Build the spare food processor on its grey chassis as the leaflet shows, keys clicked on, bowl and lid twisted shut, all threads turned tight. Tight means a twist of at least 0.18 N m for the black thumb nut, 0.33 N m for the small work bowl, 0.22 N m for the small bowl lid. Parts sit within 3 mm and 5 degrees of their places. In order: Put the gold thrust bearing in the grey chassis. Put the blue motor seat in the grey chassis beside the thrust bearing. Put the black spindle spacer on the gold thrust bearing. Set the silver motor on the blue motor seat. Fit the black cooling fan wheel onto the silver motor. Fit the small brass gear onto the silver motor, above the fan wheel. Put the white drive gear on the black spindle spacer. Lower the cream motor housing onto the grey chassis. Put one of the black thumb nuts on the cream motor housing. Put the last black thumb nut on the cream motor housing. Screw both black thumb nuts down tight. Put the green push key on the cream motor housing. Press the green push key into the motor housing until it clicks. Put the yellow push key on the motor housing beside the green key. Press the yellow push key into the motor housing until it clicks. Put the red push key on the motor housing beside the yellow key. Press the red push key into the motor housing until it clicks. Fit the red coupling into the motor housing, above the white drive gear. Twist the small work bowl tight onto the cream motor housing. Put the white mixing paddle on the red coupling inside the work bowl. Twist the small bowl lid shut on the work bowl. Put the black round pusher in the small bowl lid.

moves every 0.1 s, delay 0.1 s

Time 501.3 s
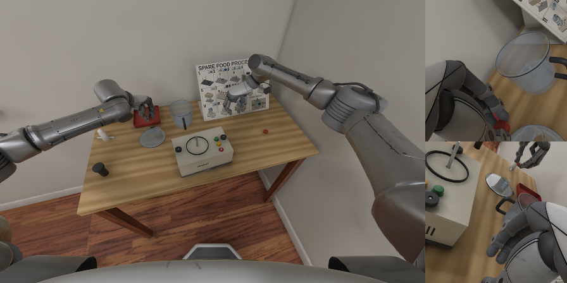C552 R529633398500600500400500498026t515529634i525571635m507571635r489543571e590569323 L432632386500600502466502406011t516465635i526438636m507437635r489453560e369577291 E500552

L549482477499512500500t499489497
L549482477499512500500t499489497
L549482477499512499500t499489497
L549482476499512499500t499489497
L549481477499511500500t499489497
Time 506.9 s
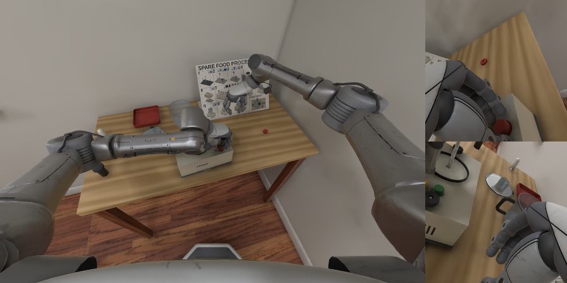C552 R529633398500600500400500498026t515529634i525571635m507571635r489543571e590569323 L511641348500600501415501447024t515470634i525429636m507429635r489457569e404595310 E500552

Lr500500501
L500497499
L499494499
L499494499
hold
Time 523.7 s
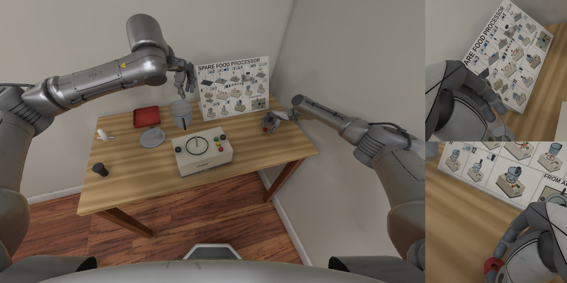C552 R575665397464592482450498587009t517533622i519568624m507548573r489544565e613585304 L478588373500600500460500408026t515471634i526428636m507428635r490456571e389562314 E500552

R496493496
R494491496
R491488495
R487485493500500501500
R476479488
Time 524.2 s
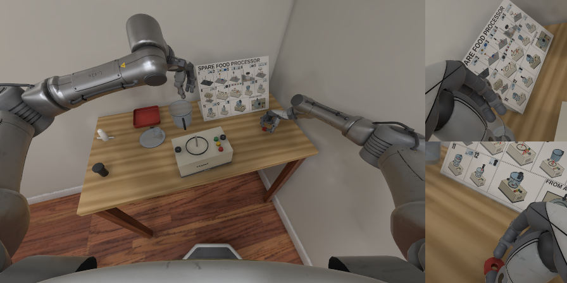C552 R572661395464592482450498587009t517533622i519568624m507548573r489544565e618582303 L478588373500600500460500408026t515471634i526428636m507428635r490456571e389562314 E500552

R464475482499500501500
R458473478499500501500e510479501
R456474478499500502500e506478503
R456475478t500504499i500496498r500501499
R456475478499500502500t500504499m500500499
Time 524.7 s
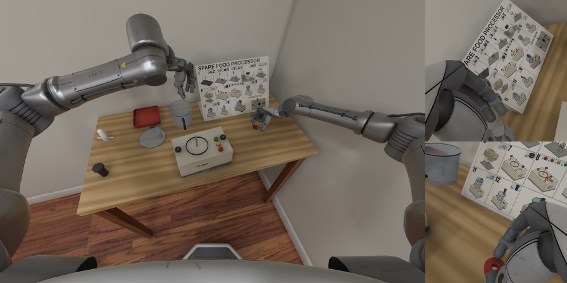C552 R552649386463591481451498587009t517533622i519568624m507548573r489544565e624570302 L478588373500600500460500408026t515471634i526428636m507428635r490456571e389562315 E500552

R456475478t500505499i501495498m500500498r500501498
R456476478499500502500t500506499i501494498m500500497r500501497
R456476477499500502500t500506499m500500497
R456476477499500502500t500506499r500501498
R456476478499500502500t500506498m500501498
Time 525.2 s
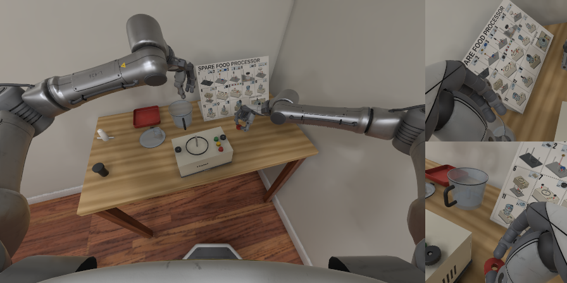C552 R528636375461590480451498587009t517533623i518568624m507548569r489546561e623568304 L478588373500600500460500408026t515471634i526428636m507428635r490456571e389562314 E500552

R456476478499499502500
R457476478499499502500
R456476478499500502500e482505513
R456477478
R456479478499500502500
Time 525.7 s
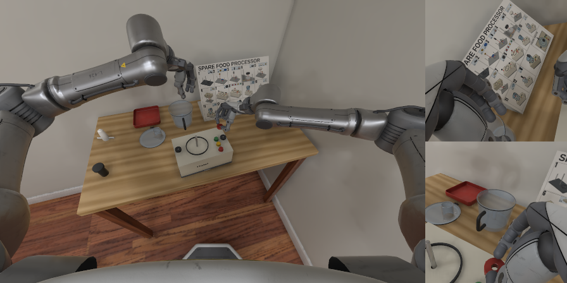C552 R505623363458588478451498587009t517533622i518568624m507549568r489547561e615572309 L478588373500600500460500408026t515471634i526428636m507428635r490456571e389562315 E500552

R456485478
R458494478499500502500
R471508484
R485518491
R495514496t500505499i501495498
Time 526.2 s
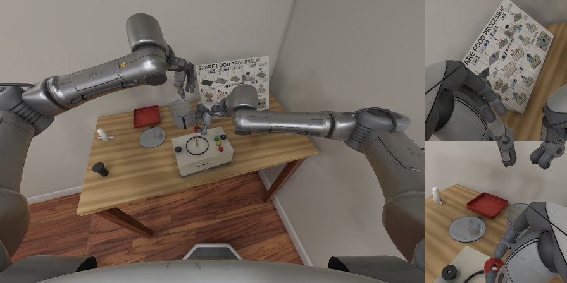C552 R485621354457587477451499587009t517533622i518568624m507549568r489547561e604581313 L478588373500600500460500408026t515471634i526428636m507428635r490456571e390562315 E500552

R500506498t500503499i501497499m500499502r500499501
Rt499503499i500497499m500499503r500499502
Rt500503499m500499504r500499503
R500499499t500503499r500499503
hold
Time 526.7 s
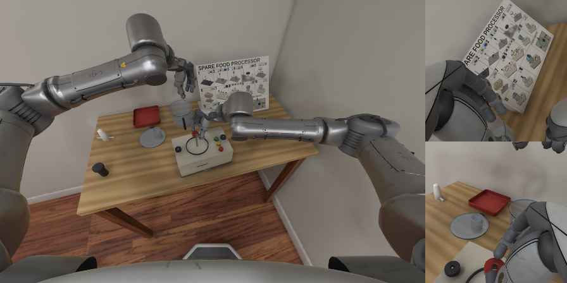C552 R484624354456587477451498587009t517533622i518568624m507548571r489546563e603582313 L478588373500600500460500408026t515471634i526428636m507428635r490456571e389562315 E500552

hold
hold
Rt500503499m500500501
R501499499
hold
R501500499
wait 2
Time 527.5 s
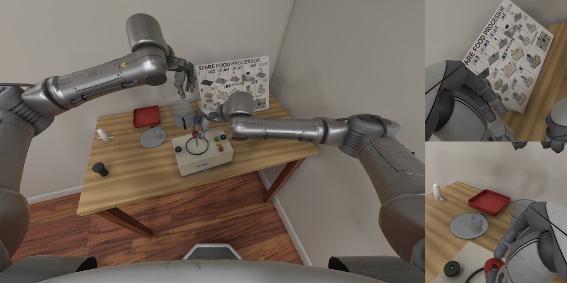C552 R484624354456587477451498587009t517533622i518568624m507548573r489545565e603582313 L478588373500600500460500408026t515471634i526428636m507428635r490456571e389562315 E500552

hold
R499499499500500496500
R499498499500500493500t499503499r500500501e491484511
R498498499500500492500t499503499
R499498499500500492500t499503499
Rt499503499
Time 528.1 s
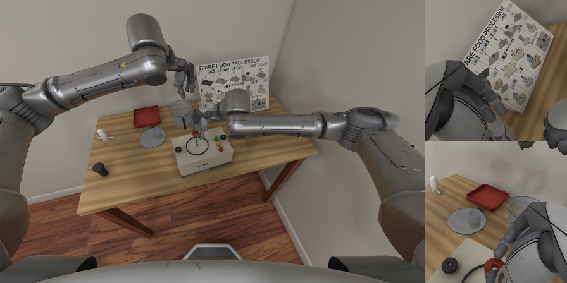C552 R484624354465591476451503587009t517533622i518568624m507548573r489545565e600577317 L478588373500600500460500408026t515471634i526428636m507428635r490456571e389562315 E500552

R500498498500500498500t499503499
Rt499503499
R500499499t499503499r500500499
Rt499503499
Rt499503499
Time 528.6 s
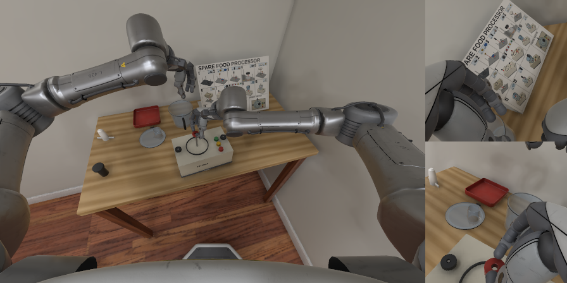C552 R484624354468592476451505587009t517533622i518568624m507548573r489545565e599576317 L478588373500600500460500408026t515471634i526428636m507428635r490456571e389562314 E500552

Rt499503499
Rt499503499
Rt499503499
R501501498503500502500t499503499
R501503497506500503500t499503499
R502504497505500503500t499504499i501496498
R501505498t499503499i501497499
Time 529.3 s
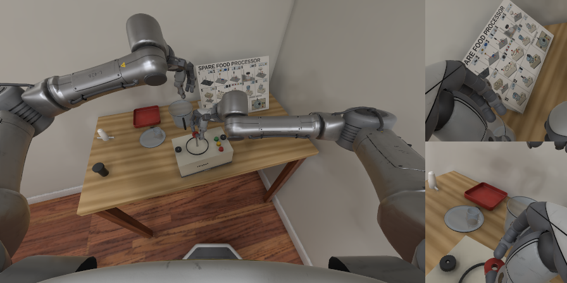C552 R484625354465592482451499587009t517533622i518568624m507548573r489545565e601580315 L478588373500600500460500408026t515471634i526428636m507428635r490456571e389562315 E500552

R500506499t499503499
R500506499t499503499
Rt499503499
Rt499503499r500500501
Rt499503499
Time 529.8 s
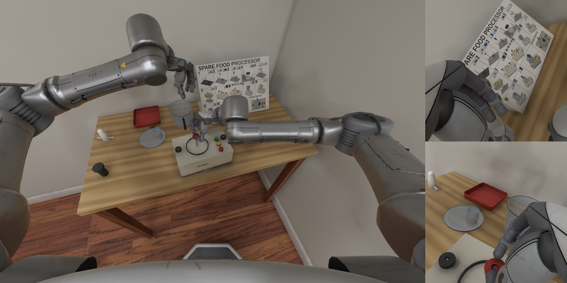C552 R484627354464592482451498587009t517533622i519568624m507548573r489545565e601582314 L478588373500600500460500408026t515471634i526428636m507428635r490456571e389562314 E500552

R500500499t499503499
R500501499t499503499
R500509498t499503499
R500519498t499503499
R500524499t499503499
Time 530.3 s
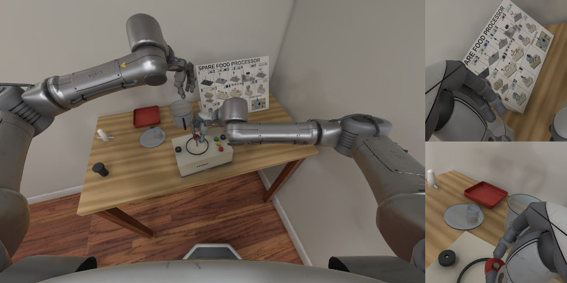C552 R484632354464592482451498587009t517533622i519568624m507548573r489545566e600585313 L478588373500600500460500408026t515471634i526428636m507428635r490456571e389562315 E500552

R500525499t499503499
R500520498t499503499
R501514498t499503499
R500509499t499503499
R500506499t499503499
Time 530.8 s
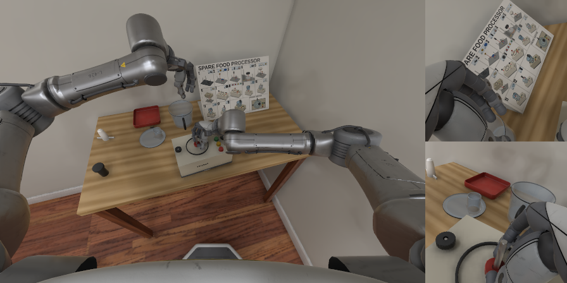C552 R484642354464592482451498587009t517533622i519568624m507548573r489545566e599591310 L478588373500600500460500408026t515471634i526428636m507428635r490456571e389562315 E500552

R500503499t499503499
Rt499503499
Rt499503499
Rt499503499
Rt499502500i500498499
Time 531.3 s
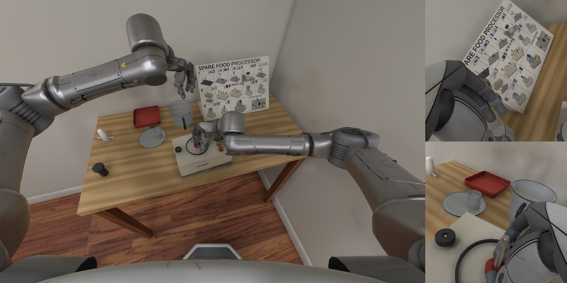C552 R484643354464592482451498587009t517533622i519568624m507548573r489545566e599592310 L478588373500600500460500408026t515471634i526428636m507428635r490456571e389562315 E500552

Rt500501500i500499500
Rt500499500i500501500
hold
Rt500498500i500502500
Rt499496500i499504500m500500503r500499502
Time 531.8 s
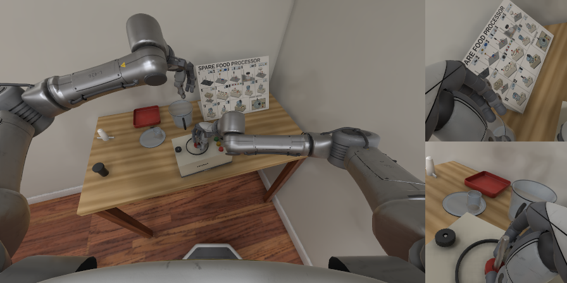C552 R484643354464592482451498587010t517532622i519569624m507548573r489545566e599592310 L478588373500600500460500408026t515471634i526428636m507428635r490456571e389562315 E500552

Rm500499505r500499504
Rm500499505r500499504
R501498499m500500504r500500503
R501490499r500500502e501490505
R500481499
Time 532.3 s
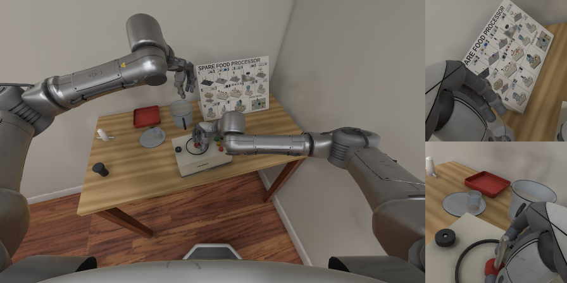C552 R484641354464592482451498587015t516528622i518573624m507547579r489544570e599591311 L478588373500600500460500408026t515471634i526428636m507428635r490456571e389562315 E500552

R500477499m500500501
R500479498t500501500
R501487499
hold
hold
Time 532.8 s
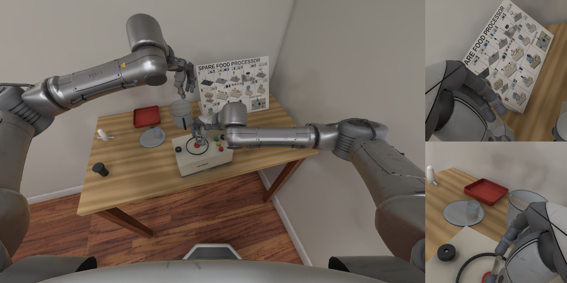C552 R484633354464592482451498587015t516529622i518573624m507547580r489544571e600586313 L478588373500600500460500408026t515471634i526428636m507428635r490456571e389562315 E500552

hold
Lt500502501i500496500m500499501
Lt497517503i501477499m500487501r499500506
Lt493542498i500452491m500462497r498490529
Lt492557486i499441480m500444486r496451549
Lt494549479i498459481m500446478r498411533
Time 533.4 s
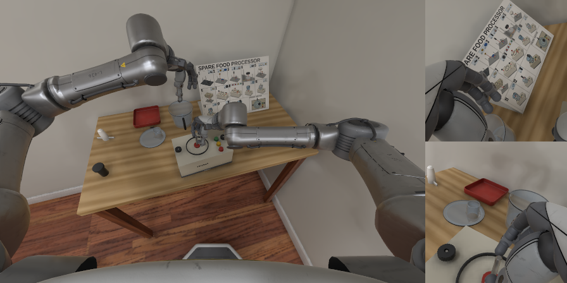C552 R484633354464592482451498587015t516529622i518573624m507547580r489544571e600586313 L478588373500600500460500408104t509511633i526382628m507392632r487445604e389562315 E500552

Li498480487r501413505
Lt499511490i499490492
Lm499495495
Lr501495497
R501491498 L499503503500497500500t500499501i500501501m500501501r500502503
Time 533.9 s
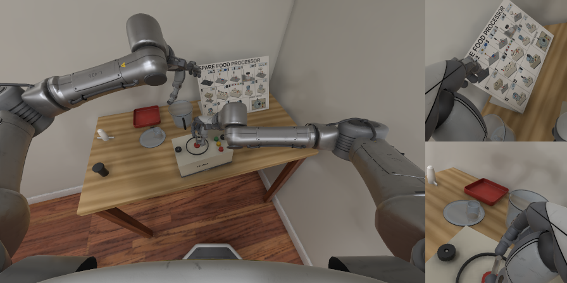C552 R484633354464592482451498587015t516529622i518573624m507547580r489544571e600586313 L478588373500600500460500408104t506539615i525358612m506358612r489358609e389562315 E500552

R503479498501500499500 L496511510500493500500t499495504i500504503m500503503
R510469498502500497500 L493519518500489500500t500499501i500502502m500501501r500502501
R520464496502500495500 L491525524500485500500t500499500m500501500r500501501
R531468494503500493500e521464501 L490528527501483500500t500501498i500501501m500501501
R539477493505501490500e526466496 L490528528501482501500m500502502
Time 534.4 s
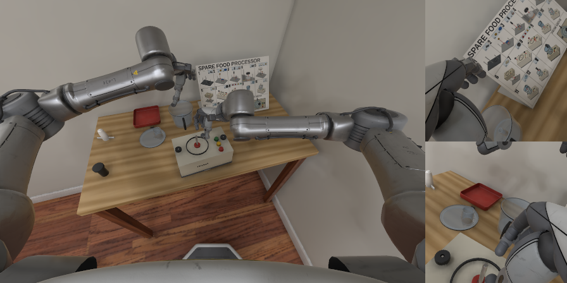C552 R493619352470594485451498587015t516529622i518573624m507547580r489544571e607574314 L474599384500600499481499402104t506536617i524360614m506360614r489360612e393568316 E500552

R544486492505501489500 L491528527501482501500
R545494492505501488500 L491528527501483500500
R545501492505501488500 L489529528501483500500
R544508492505500488500 L489528529501482501500
R539518493504500489500 L489528528501482501500t500502499e524510508
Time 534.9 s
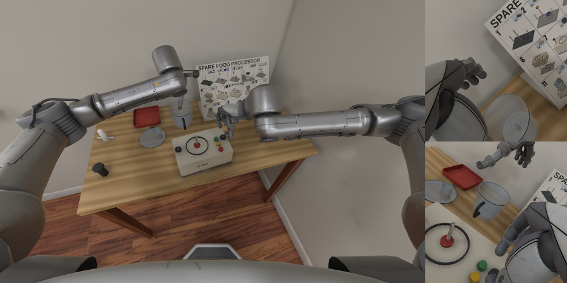C552 R517617349490599496452499588015t516529622i518573624m507547580r489544571e621564306 L468615400500600499514499401104t506536617i524361615m506361616r489360612e403576319 E500552

R532527494504501491500 L490528528501483500500e525509508
R522532495503501494500 L489528528502483500500e528510508
R511531497501500497500 L489529528502482501500
R504523498500500498500 L490527524502484501500
R501510499 L493524518501488500500
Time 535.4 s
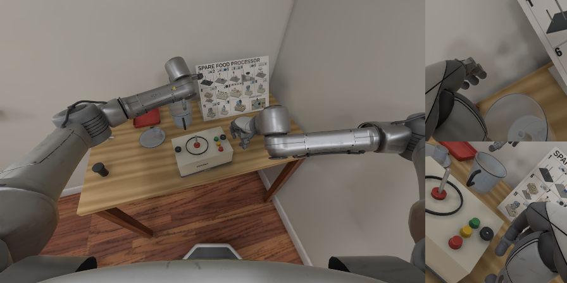C552 R527632347500600500453500588015t516529622i518573624m507547580r489544571e625571300 L463630415500600499544499410104t506538616i524361615m506361616r489360612e417581322 E500552

L495517511501493500500
hold
R499499498
hold
hold
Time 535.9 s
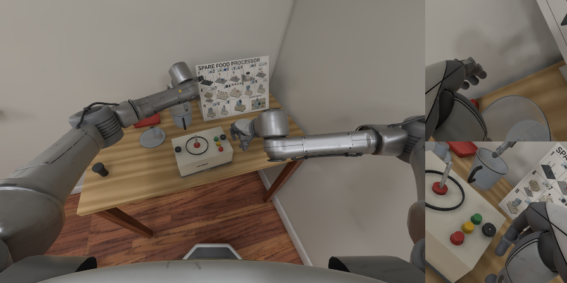C552 R528633347500600500453500588015t516529622i518573624m507547580r489544571e625572300 L462635419500600500550500413104t506538616i524361615m506361616r489360612e422582323 E500552

hold
hold
R498499500
hold
R499499499
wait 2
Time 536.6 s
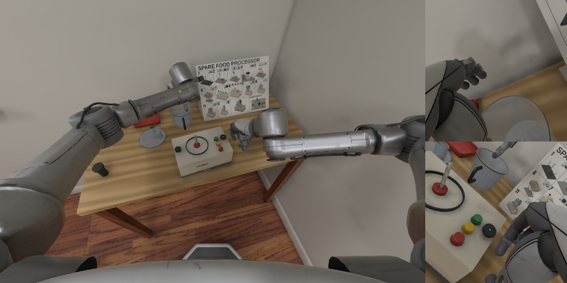C552 R527633348500600500453500588015t516529622i518573624m507547580r489544571e625572301 L462635419500600500550500413104t506538616i524361615m506361616r489360612e422582323 E500552

L499511498
L499522497
L499524496
L498519498
L499517498
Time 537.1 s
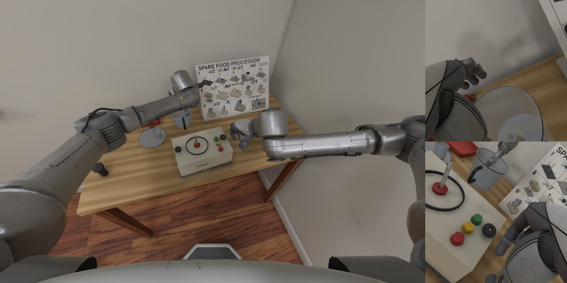C552 R527633348500600500453500588015t516529622i518573624m507547580r489544571e625572301 L462644418500600499550500413104t506538616i524361615m506361616r489360612e424587321 E500552

L500514498
L500508498
hold
hold
hold
Lt500497502i500503503m500503503r500504504
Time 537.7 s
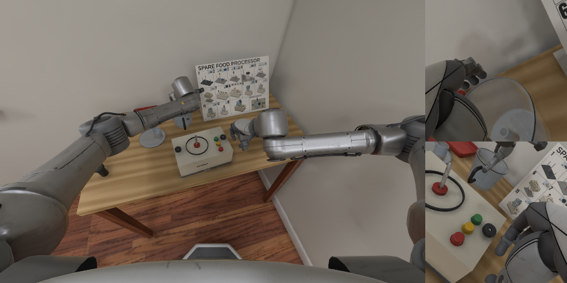C552 R527633348500600500453500588015t516529622i518573624m507547580r489544571e625572301 L462648418500600500550500413104t506538616i524361615m506361616r489360612e425589320 E500552

Lt501495503i500504504m500504504r500506505
Li500504504m500505504r500506505
Lt500496504i500505504m500505504r500506505
Lt500496506i500505504m500505504r500505504
Lt500496505i500505504m500504504r500505504
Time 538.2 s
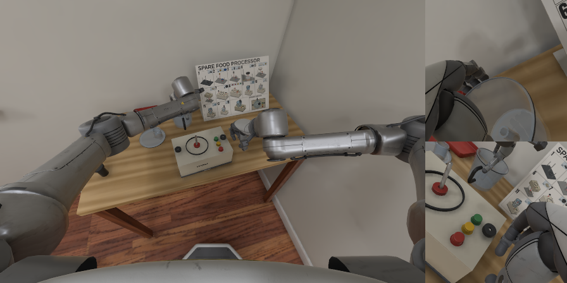C552 R527633348500600500453500588015t516529622i518573624m507547580r489544571e625572301 L462648418500600500550500413104t506531622i524368621m506368622r489369620e425589320 E500552

Lt501495504i501504504m500504504r500506504
Lt501495502i501504504m500504504r500505504
Li500500499m500505504r500505504
Lm500506504r500499499
Li500498498m500500499
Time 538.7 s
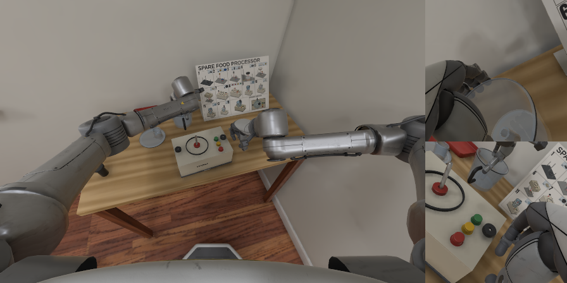C552 R527633348500600500453500588015t516529622i518573624m507547580r489544571e625572301 L462648418500600500550500413104t507524627i525371623m506374628r489375625e425589320 E500552

Lt500497500r500498498
Lt501496501i500498499m500499498
Lt501496501
Lt500496502
Lt500496502
hold
L499499499t500497500i500502501m500501500
Lt499491503i500506503m500503501r500501501
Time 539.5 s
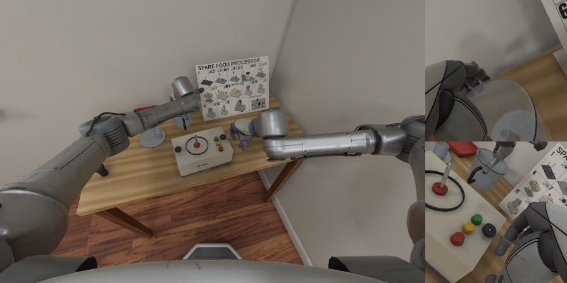C552 R527633348500600500453500588015t516529622i518573624m507547580r489544571e625572301 L462648418500600500550500413104t508518628i525369622m506373626r489373623e425589321 E500552

Lt499486503i500508503m500505501r500502501
Lt499488503
Lt499488503i500505503m500507503r500503501
Lt498489503m500508503
Lt498489503i499505503
Lt498489503m500507502
L500494496500501500500t498488503e498495502
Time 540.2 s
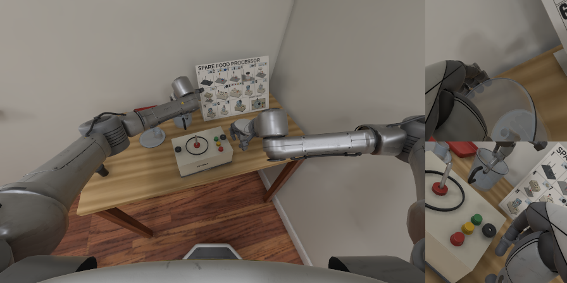C552 R527633348500600500453500588015t516529622i518573624m507547580r489544571e625572301 L462648418500600500550500413104t508515629i525374625m506374627r488375624e425589320 E500552

L501485493500505500500t498488503
L502479491500510500500t498488503
L503478486500514500500t498488503
L504480483500517500500t498488503
L504482483499518499500t498488503r501502501
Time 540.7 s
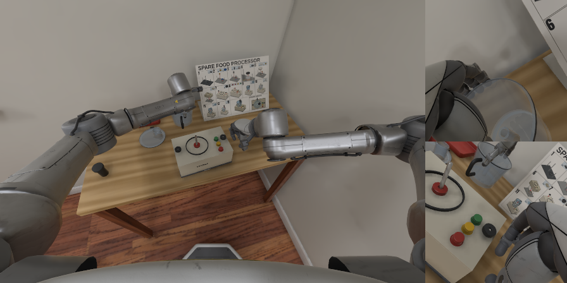C552 R527633348500600500453500588015t516529622i518573624m507547580r489544571e625572300 L463640413499600501531501405104t508515629i525374625m506374627r488375624e413586319 E500552

L504484483499518499500t497488503
L505485483499518500500t497488503
L505484483500518500500t497488503i500504502e481489496
L505484484500518499500t497488502e482488496
L505484484499518499500t497488502e483488496
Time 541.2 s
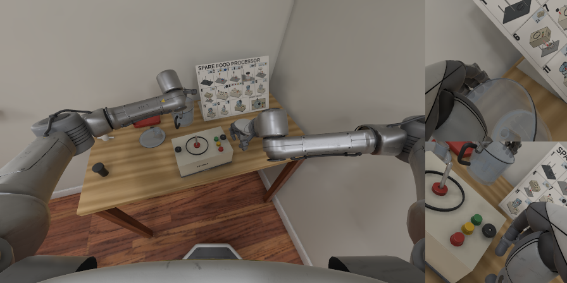C552 R527633348500600500453500588015t516529622i518573624m507547580r489544571e625572300 L466632404499600501498501400104t508515629i525374625m506374627r489375624e401581315 E500552

L505484483499518500500t497488502
L505483483499518500500t497489502r500503501
L505484484499517499500t497489503
L505484484500518499500t497489503m501506501
L504484483500518500500t497489503i499504501
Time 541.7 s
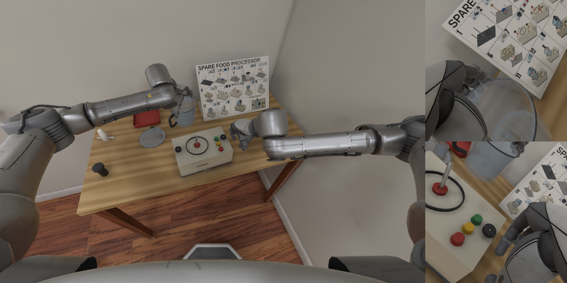C552 R527633348500600500453500588015t516529622i518573624m507547580r489544571e625572301 L469624396500600501465500406104t508515629i525374625m506374627r489376624e392575313 E500552

L505483483499518500500t497488503r501502501
L505483484499518500500t497488503i499503501
L505483484500518499500t497488503
L505484483500518499500t496488503r500503501
L505484483499518500500t496488503e495482501
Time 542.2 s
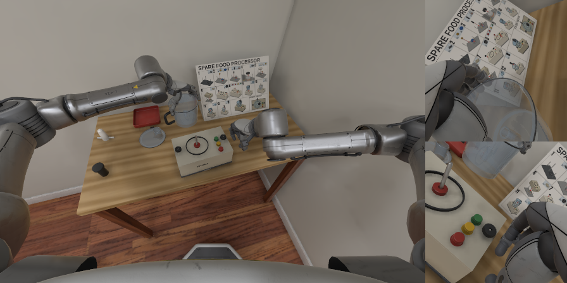C552 R527633348500600500453500588015t516529622i518573624m507547580r489544571e625572301 L471617387500600501436500423104t508515629i525374625m507374627r489375624e386568311 E500552

Re499497502 L505483484499518500500t496488503e496481502
L506483484500517499500t496488503e497484501
L506483484500517499500t496488503
L505483483499518500500t496488503
L505484483499518500500t496487503
